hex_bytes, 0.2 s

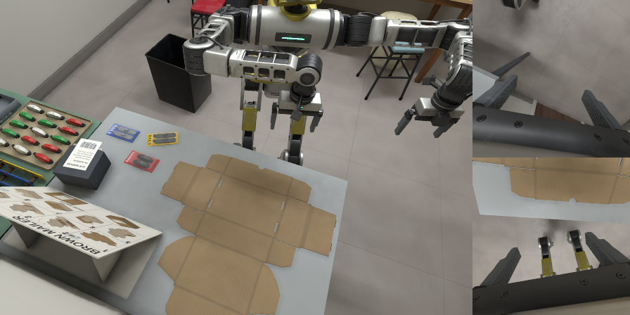R 186 650 559, 0 100 0, -100 0 7, 110. L 581 665 556, 0 100 0, 100 0 -7, 110. Base. Camera 1630, 2 83 56, 100 -2 0

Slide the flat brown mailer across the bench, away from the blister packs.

7FA8028008008008000008008008008008008000007FF8006B2
